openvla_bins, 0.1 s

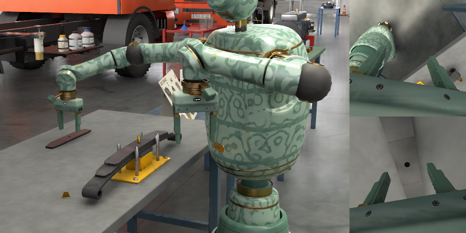R -426 45 2120, 0 97 24, -91 -10 40, 70. L 53 54 1360, 1 97 26, -99 5 -14, 79. Base. Camera 619, 0 -97 -25

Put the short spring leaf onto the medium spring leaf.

128 134 130 128 128 128 163 128 128 128 128 128 128 184 128 128 128
